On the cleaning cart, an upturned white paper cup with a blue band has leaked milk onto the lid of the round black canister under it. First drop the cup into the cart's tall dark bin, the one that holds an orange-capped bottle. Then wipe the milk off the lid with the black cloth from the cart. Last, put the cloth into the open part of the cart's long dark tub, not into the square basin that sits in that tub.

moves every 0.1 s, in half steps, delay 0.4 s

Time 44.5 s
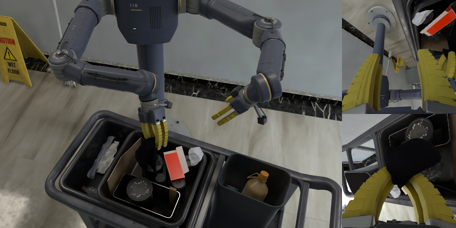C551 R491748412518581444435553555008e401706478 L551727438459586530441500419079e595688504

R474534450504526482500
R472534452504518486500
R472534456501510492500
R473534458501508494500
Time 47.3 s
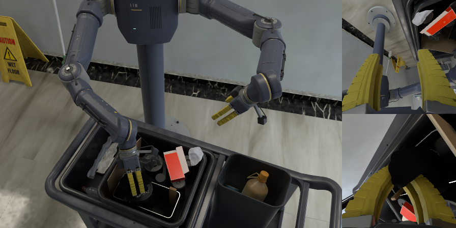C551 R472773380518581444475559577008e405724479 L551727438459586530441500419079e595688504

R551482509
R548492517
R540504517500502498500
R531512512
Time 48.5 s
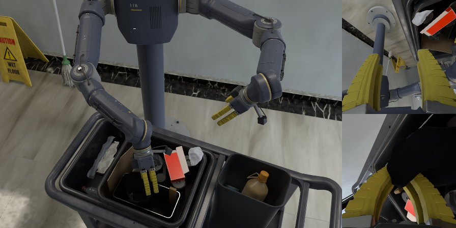C551 R484774380518581444476559577008e417723479 L551727438459586530441500419079e595688504

R467500504
R468500512e457510502
R473500521
R478500525
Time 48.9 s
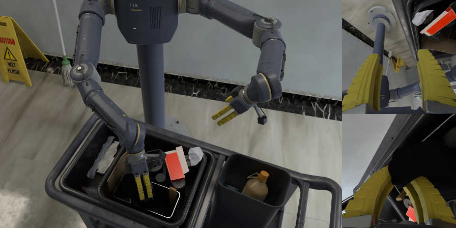C551 R479774377518581444476559577008e417723478 L551727438459586530441500419079e595688504

R488502531
R496502534
R504500533502500500500
R510500530
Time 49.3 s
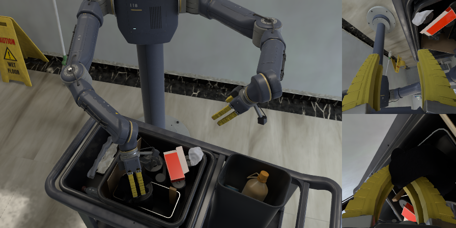C551 R472774380518581444476559577008e407724479 L551727438459586530441500419079e595688504

R521500527
R527500522
R532500514
R532500504
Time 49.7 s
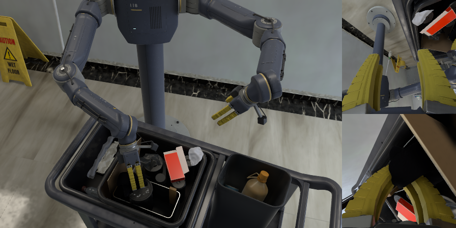C551 R472774387518581444476559577008e399725480 L551727438459586530441500419079e595688504

R533500496
R532500488
R529500482
R519498476498502500500
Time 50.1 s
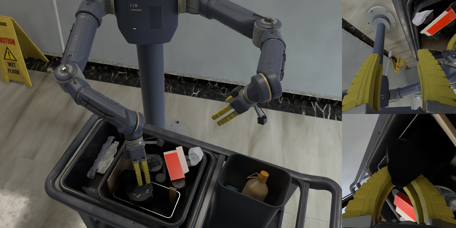C551 R478774391518581444475558577008e400725479 L551727438459586530441500419079e595688504

R505498474
R493500477
R478500487
R468500498
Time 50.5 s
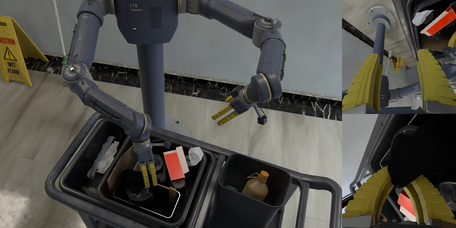C551 R484774388518581445475558578008e409724479 L551727438459586530441500419079e595688504

R463500503
R463500503
R465500503
R467500502
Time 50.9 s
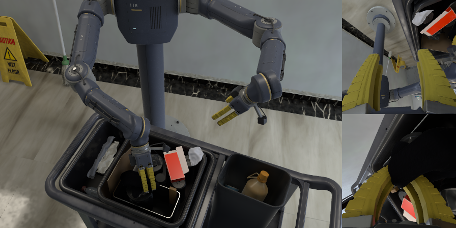C551 R481774384517581444476559577008e411724479 L552727438459586530441500419079e595688504

R480500501
hold
R500500500
hold
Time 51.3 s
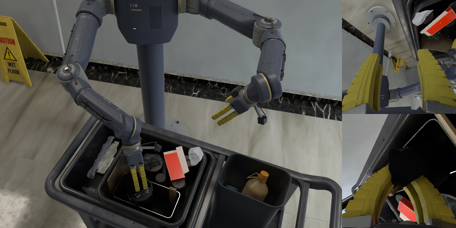C551 R474774385517581444476559577008e403724479 L551727438459586530441500419079e595688504

hold
hold
R514494484
R527490467500500498500
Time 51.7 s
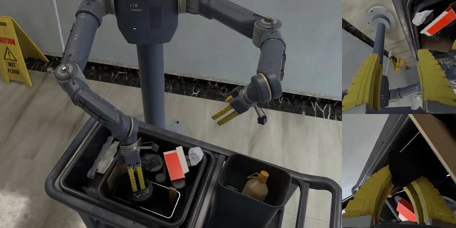C551 R472774385517581444476559577008e401724479 L551727438459586530441500419079e595688504

R534492460
R527500463
R517510476
R507516491
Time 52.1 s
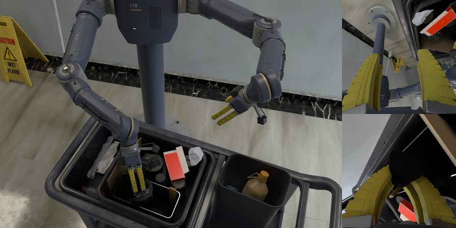C551 R474773383518581444476559577008e403724479 L551727438459586530441500419079e595688504

R502514502
R501508508500500500500
R498504516
R493502521e471510502
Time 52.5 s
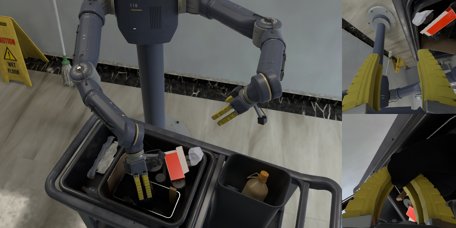C551 R479774376518581444476559577008e416723478 L552727438459586530441500419079e595688504

R493502523
R493502525 L500500500
R493502525
R493502525
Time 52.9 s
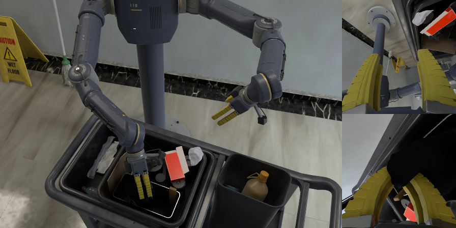C551 R479775379518581444475559577008e414724479 L552727438459586530441500419079e595688504

R496502516
hold
hold
hold
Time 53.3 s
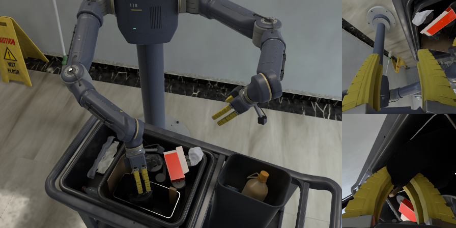C551 R477775384518581444475559577008e407725479 L552727439459586530441500419079e595688504

R509492493503514490500
R520484487506524483500
R528484484507530481500
R528488484505530480500
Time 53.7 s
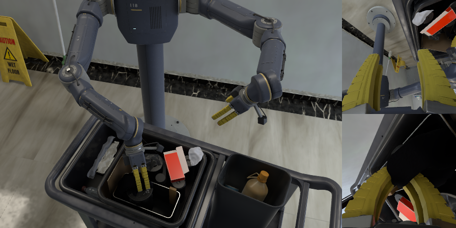C551 R477775385518581444475559577008e405725479 L552727439459586530441500419079e595688504

R530496486505530480500
R530502488504526482500
R521510493501516490500e528498502
R509514495501506496500e512498500
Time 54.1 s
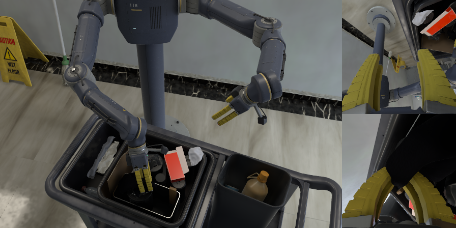C551 R481772383518581445495557582008e411725479 L552727439459586530441500419079e595688504

R499512494e506500501
R495508489
R494504485
R486504482
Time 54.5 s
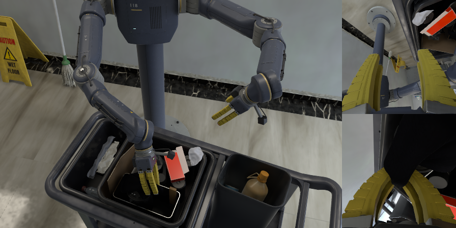C551 R486774380517581444513555583008e419725479 L552727438459586530441500419079e595688504

R480504481
R474504480
R472504482
R469504488
